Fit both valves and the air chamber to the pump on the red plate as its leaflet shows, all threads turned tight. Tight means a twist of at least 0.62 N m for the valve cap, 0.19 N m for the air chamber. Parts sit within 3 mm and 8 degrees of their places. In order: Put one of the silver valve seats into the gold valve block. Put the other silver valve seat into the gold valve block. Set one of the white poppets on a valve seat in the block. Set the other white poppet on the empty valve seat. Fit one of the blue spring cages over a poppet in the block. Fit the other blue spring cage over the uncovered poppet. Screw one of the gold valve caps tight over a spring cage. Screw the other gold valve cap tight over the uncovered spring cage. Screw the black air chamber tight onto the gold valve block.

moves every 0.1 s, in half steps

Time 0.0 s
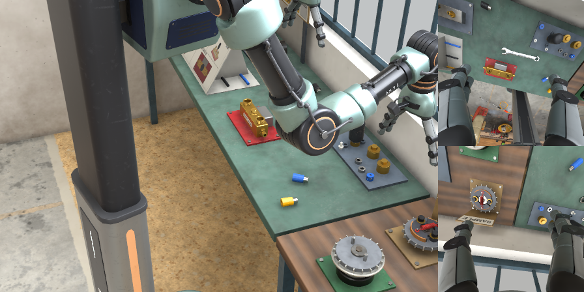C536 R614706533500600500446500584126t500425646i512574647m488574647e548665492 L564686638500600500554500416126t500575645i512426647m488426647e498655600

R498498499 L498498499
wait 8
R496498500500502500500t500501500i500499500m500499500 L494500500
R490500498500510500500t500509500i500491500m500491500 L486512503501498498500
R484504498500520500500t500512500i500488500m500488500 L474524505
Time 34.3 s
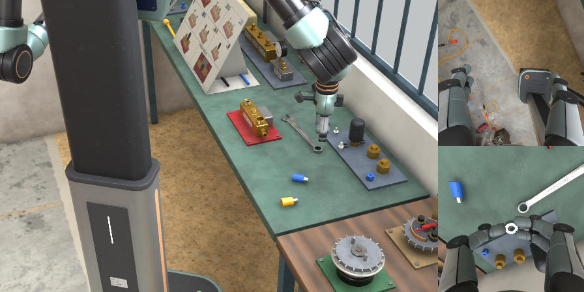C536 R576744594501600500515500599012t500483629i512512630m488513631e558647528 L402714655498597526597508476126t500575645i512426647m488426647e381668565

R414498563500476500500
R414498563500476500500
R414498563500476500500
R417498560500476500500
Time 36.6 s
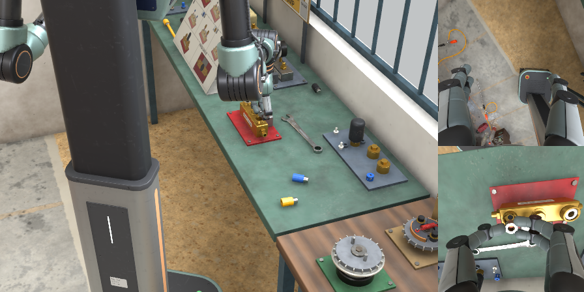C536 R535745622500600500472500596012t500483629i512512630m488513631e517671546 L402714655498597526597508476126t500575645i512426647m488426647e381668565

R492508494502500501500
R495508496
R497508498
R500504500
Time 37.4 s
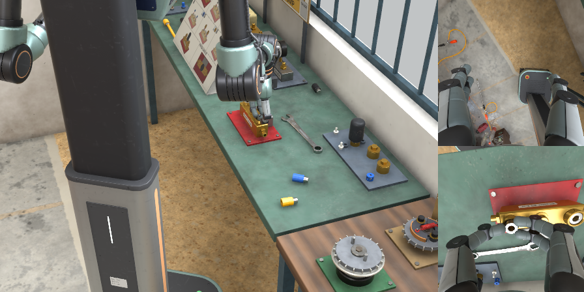C536 R534748622500600501472499596012t500483629i512512630m488513631e517671546 L402714655498597526597508476126t500575645i512426647m488426647e381668565

R498502499t500501500m500498499
R498502499m500499500
Rt500499500i500501500m500501500
Rt500498500i500503500m500503500
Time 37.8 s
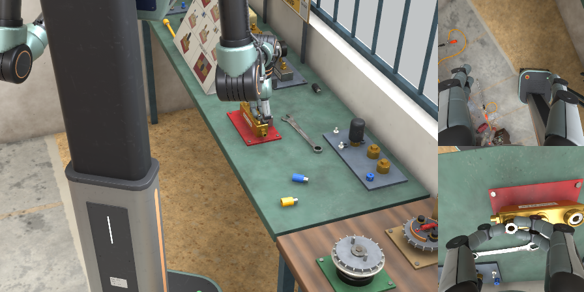C536 R534748622500600501472499596012t500483629i512512630m488513630e517672546 L402714655498597526597508476126t500575645i512426647m488426647e381668565

Rt500496500i500504500m500504500
Rt500495500i500505500m500505500
Rt500493501i500509501m500509501
Rt500493501i500509501m500509501
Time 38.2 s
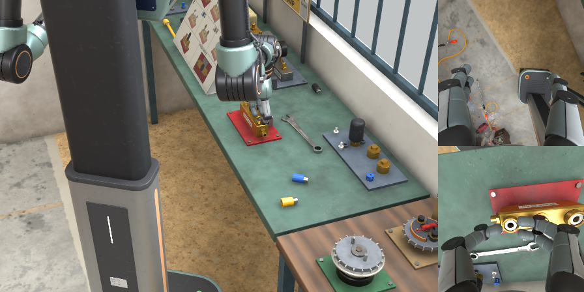C536 R534748622500600500472500596024t500477629i512518630m488519630e517672546 L402714655498597526597508476126t500575645i512426647m488426647e381668565

Rt500498501i500509501
Ri500502500m500502500
Rt500502500i500499500m500499500
Rm500498500
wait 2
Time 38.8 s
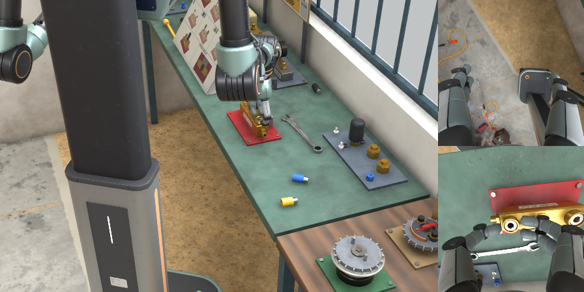C536 R534748622500600500472500596028t500477629i512522630m488522631e517672546 L402714655498597526597508476126t500575645i512426647m488426647e381668565

hold
hold
R501500498
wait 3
R500490497
R500480497
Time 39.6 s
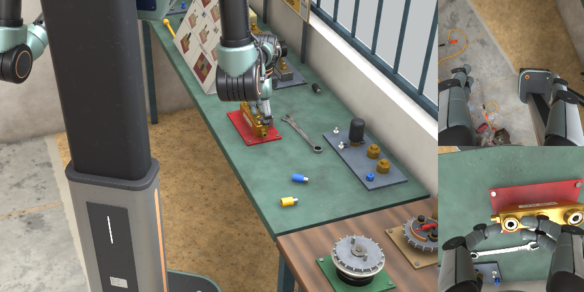C536 R534748622500600501472499596028t500477629i512522630m488522631e517671546 L402714655498597526597508476126t500575645i512426647m488426647e381668565

R500470497
R500464500
R501468498
R500478497
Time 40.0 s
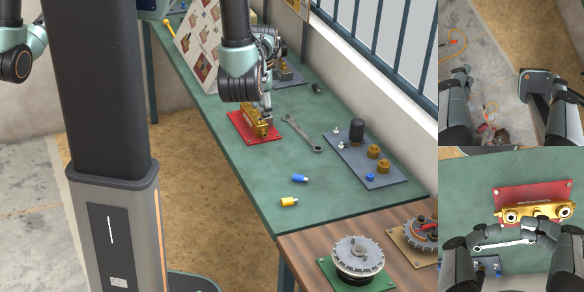C536 R534741622500600501472499596028t500477629i512522630m488522631e518671545 L402714655498597526597508476126t500575645i512426647m488426647e381668565

R498488499
R500494500
hold
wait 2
Rt500494506i500506506m500506506
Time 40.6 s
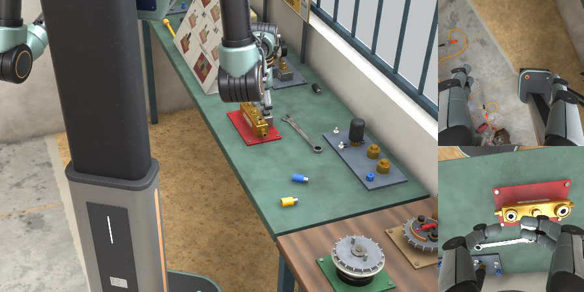C536 R534740622500600500472500596028t500477629i512522630m488522631e518671544 L402714655498597526597508476126t500575645i512426647m488426647e381668565

Rt500479515i500522515m500522515
Rt500465517i500540516m500540516
Rt500459511i500545510m500545510
hold
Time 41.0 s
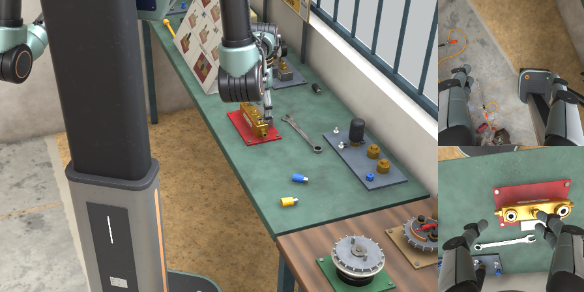C536 R534740622500600500472500596097t500444647i512558648m488558648e518671544 L402714655498597526597508476126t500575645i512426647m488426647e381668565

Rt500480498i500516498m500516498
Rt500491498
hold
R501500498500502500500t500504500i500496500m500496500
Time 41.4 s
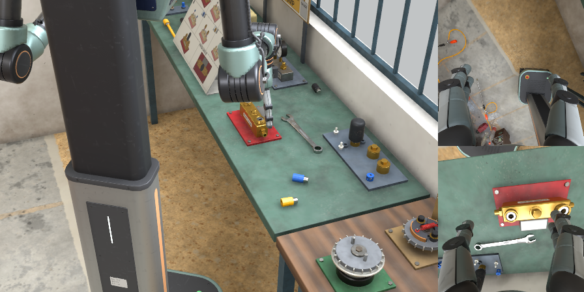C536 R534740622500600500472500596126t500425646i512574646m488574647e518671544 L402714655498597526597508476126t500575645i512426647m488426647e381668565

R514500498500508500500t500512500i500488500m500488500
R530498497500516500500i500488500m500488500
R548498496500520500500t500510499i500489499m500489499
R564498496500520500500t500507500i500489500m500489500
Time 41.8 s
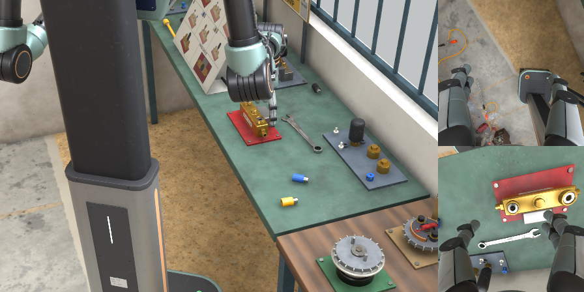C536 R539740622500600500480500598108t500437646i512562647m488562647e525670544 L402714655498597526597508476126t500575645i512426647m488426647e381668565

R584500496500520500500t500506500i500488500m500488500
R596500495500520500500t500505500i500487500m500488500
R600498493500520500500t500506500i500488500m500488500
R599498495500520500500t500507500i500488500m500488500
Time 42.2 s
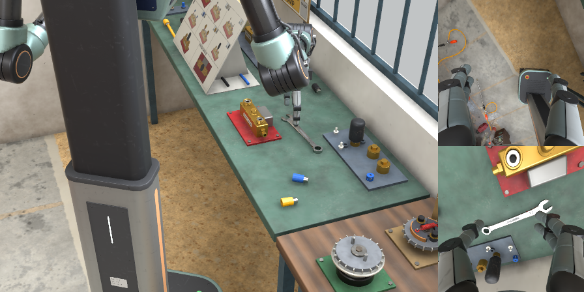C536 R560740621500600500497500600085t500445646i512547647m488547647e543664545 L402714655498597526597508476126t500575645i512426647m488426647e381668565

R604498496500520500500t500508499i500488500m500488500
R602498495500520500500t500509499i500488500m500488500
R592500495500520500500t500509500i500488500m500488500
R578506494501520498500t500509500i500488500m500488500
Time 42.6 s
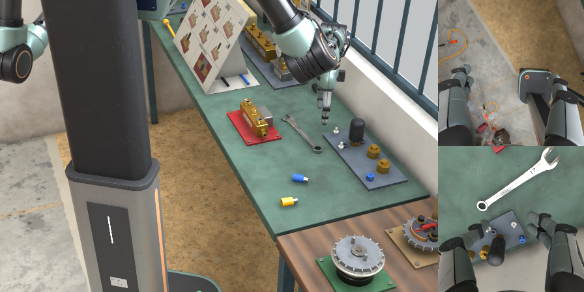C536 R582740620499600499512501599061t500455645i512533647m488533647e556658549 L402714655498597526597508476126t500575645i512426647m488426647e381668565

R561510496501518498500t500510500i500488500m500488500
R540514497501514498500t500512500i500488500m500488500
R517510498t500512500i500495500m500495500
R504504498500502500500t500512500i500495500m500495500
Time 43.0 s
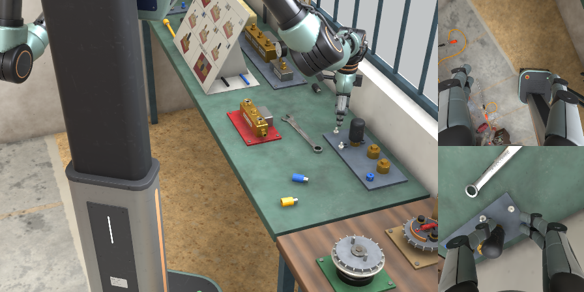C536 R592743620500600500523500597036t500468646i512520647m488520647e559656553 L402714655498597526597508476126t500575645i512426647m488426647e381668565

Rt500512500i500498500
Rt500501500
Rt500502499i500496499m500496499
Rt500502500i500499500m500499500
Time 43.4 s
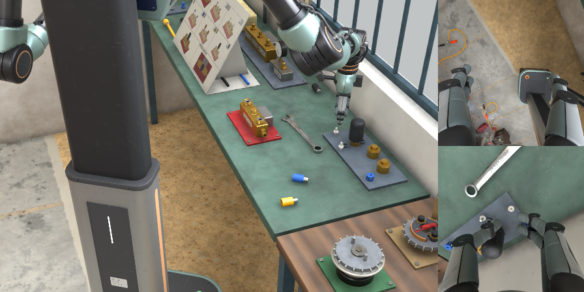C536 R593743620499600500523500597025t500475645i512517646m488517646e559656554 L402714655498597526597508476126t500575645i512426647m488426647e381668565

Rt500505499i500498499m500498499
hold
R497496498t500501500i500501500m500501500
R496496499t500501500i500499500m500499500
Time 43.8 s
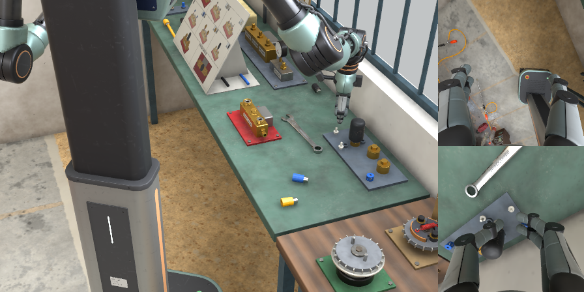C536 R592743620499600500523500597020t500479645i512516646m488516646e559656553 L402714655498597526597508476126t500575645i512426647m488426647e381668565

Rt500501501i500502501m500502501
Rt500501500i500499500m500499500
Rt500502500
Rt500501500i500501500m500501500
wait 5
R498512499
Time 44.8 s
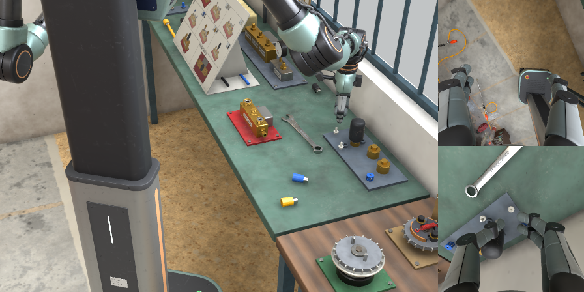C536 R592743620499600500523500597020t500481645i512518646m488518646e559657553 L402714655498597526597508476126t500575645i512426647m488426647e381668565

R498526499
R497538500
R498544499500500497500
R497536498
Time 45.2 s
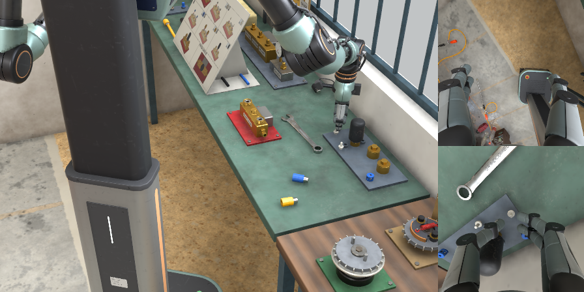C536 R592750620499600500523500597020t500481645i512518646m488518646e555659558 L402714655498597526597508476126t500575645i512426647m488426647e381668565

R497520498
R498506499
hold
hold
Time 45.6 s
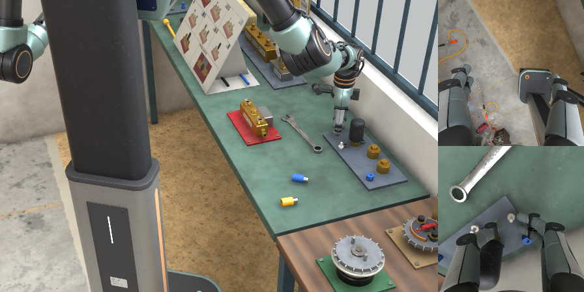C536 R592754620500600500523500597020t500481645i512518646m488518646e554660560 L402714655498597526597508476126t500575645i512426647m488426647e381668565

Rt500504500i500496500m500495500
hold
Rt500504500i500496500
Rt500504500i500495500m500495500
